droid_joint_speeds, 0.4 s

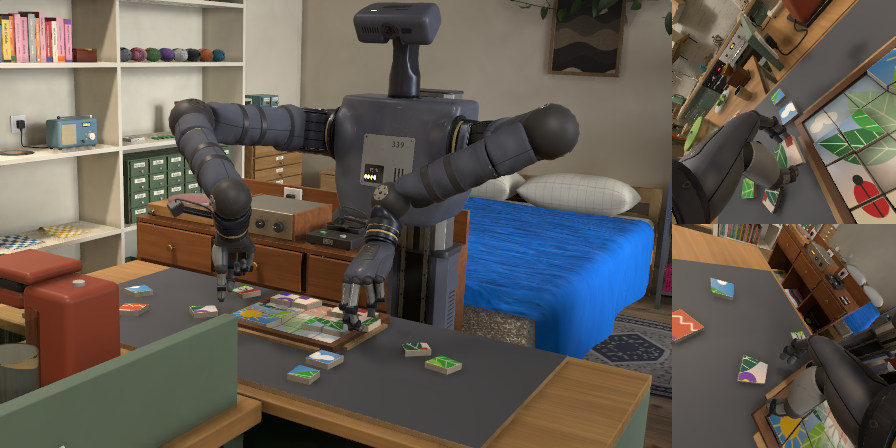R joints 98 21 -116 82 -66 100 26, 489 -161 62, 7 -1 -100, -85 -52 -5, 63, tips 15 8 124, 24 86 125, 6 86 125, -10 40 66, -21 39 59. L joints 107 37 -125 125 48 -70 98, 484 146 62, -1 12 -99, -100 2 1, 41, tips 15 -20 124, 24 -76 125, 7 -76 125, -10 -42 56, -22 -42 51. Torso joints 695. Base. Camera 1719 781 540, -85 -48 -22, -50 87 3

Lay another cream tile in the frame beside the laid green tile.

[-0.12, 0.29, 0.10, -0.32, 0.53, -0.22, 0.88, 0.34, 0.000, 0.000, 0.000, 0.000, 0.000, 0.000, 0.000, 0.000, 0.000, 0.000, 0.000, 0.000, 0.000, 0.000, 0.000, 0.11, 0.02, -0.06, -0.04, 0.47, 1.09, -1.84, 0.72, 0.000, 0.000, 0.000, 0.000, 0.000, 0.000, 0.000, 0.000, 0.000, 0.000, 0.000, 0.000, 0.000, 0.000, 0.000, 0.001, 0.000, 0.000, 0.000]
